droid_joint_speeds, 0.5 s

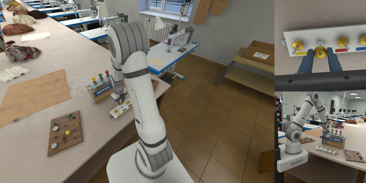R joints 0 25 124 0 31 -17, 485 1 91, -1 0 -100, 30 -95 0, 28. Torso joints 488. Base. Camera -5 113 730, 61 -32 -73, -46 -89 0

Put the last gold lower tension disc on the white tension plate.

[0.00, 0.02, 0.00, 0.00, -0.02, 0.00, 0.85, 0.000, 0.000, 0.000, 0.000]
